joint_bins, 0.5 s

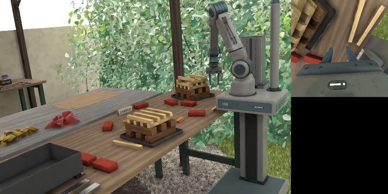R joints 84 19 -45 136 26 33 6, -127 -274 130, 1 0 -100, -41 91 0, 44. Torso joints 548. Base. Camera 1814 643 585, -76 -61 -24, -61 79 -9

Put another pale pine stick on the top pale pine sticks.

165 140 121 124 147 128 119 102 128 128 128 128
